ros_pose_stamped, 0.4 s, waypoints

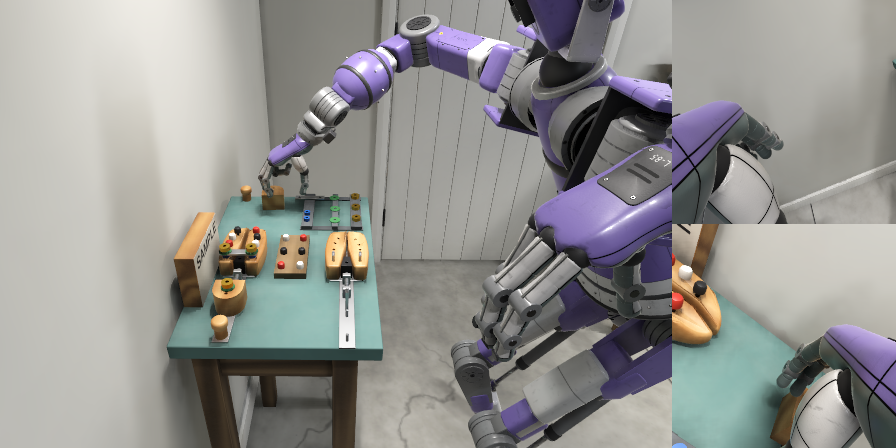R 566 -276 64, 0 0 -100, 100 6 0, 62, tips 15 9 124, 24 85 125, 7 85 125, -10 40 66. L 269 441 332, 0 0 -100, -98 -18 0, 96, tips 15 12 123, 21 -106 124, 4 -106 125, -13 -107 122. Base. Camera 438 709 573, 1 -85 -52, -100 -1 0
right_pose: {position: {x: 0.5663, y: -0.2759, z: 0.0639}, orientation: {x: -0.687, y: -0.727, z: 0.000, w: 0.001}}
right_gripper: {position: 0.0615}
right_thumb: {thumb_x: 0.0153, thumb_y: 0.0089, thumb_z: 0.1241}
right_index: {index_x: 0.0235, index_y: 0.0854, index_z: 0.1254}
right_middle: {middle_x: 0.0067, middle_y: 0.0854, middle_z: 0.1250}
right_ring: {ring_x: -0.0100, ring_y: 0.0402, ring_z: 0.0663}
left_pose: {position: {x: 0.2690, y: 0.4411, z: 0.3319}, orientation: {x: 0.767, y: -0.642, z: -0.002, w: 0.001}}
left_gripper: {position: 0.0960}
left_thumb: {thumb_x: 0.0151, thumb_y: 0.0120, thumb_z: 0.1231}
left_index: {index_x: 0.0211, index_y: -0.1057, index_z: 0.1242}
left_middle: {middle_x: 0.0040, middle_y: -0.1062, middle_z: 0.1253}
left_ring: {ring_x: -0.0125, ring_y: -0.1069, ring_z: 0.1215}
base: {forward: 0.0000, left: 0.0000, turn_left: 0.000}

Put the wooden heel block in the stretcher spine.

right_pose: {position: {x: 0.6053, y: -0.3108, z: 0.0639}, orientation: {x: -0.679, y: -0.734, z: -0.002, w: -0.004}}
right_gripper: {position: 0.0630}
right_thumb: {thumb_x: 0.0154, thumb_y: 0.0082, thumb_z: 0.1241}
right_index: {index_x: 0.0235, index_y: 0.0857, index_z: 0.1254}
right_middle: {middle_x: 0.0067, middle_y: 0.0857, middle_z: 0.1250}
right_ring: {ring_x: -0.0100, ring_y: 0.0402, ring_z: 0.0667}
left_pose: {position: {x: 0.2693, y: 0.4408, z: 0.3320}, orientation: {x: 0.767, y: -0.642, z: -0.002, w: 0.001}}
base: {forward: -0.0002, left: -0.0002, turn_left: 0.000}
